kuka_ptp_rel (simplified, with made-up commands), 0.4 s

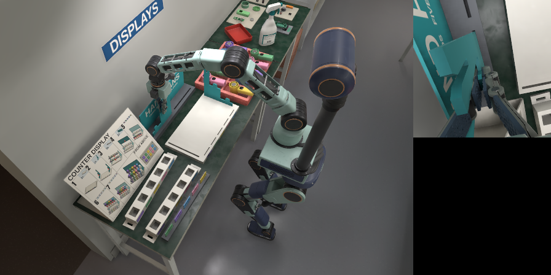R joints -18 42 -9 71 6 66 99, 621 129 124, 1 -1 -100, -100 0 -1, 4. Torso joints 291. Base. Camera -27 914 1266, 27 -52 -81, -89 -46 0

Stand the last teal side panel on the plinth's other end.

PTP_REL {A1 0.15, A2 -3.65, A3 1.13, A4 -1.53, A5 -1.31, A6 4.93, A7 -5.58}
GRIP(0.0)
